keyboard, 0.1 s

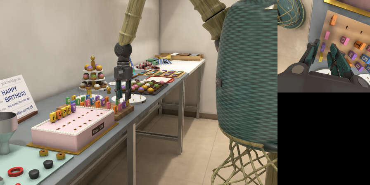R -77 349 1376, -1 100 0, -92 0 39, 34. Base. Camera 447, 0 23 97, 100 0 0

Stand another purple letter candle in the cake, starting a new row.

> f8
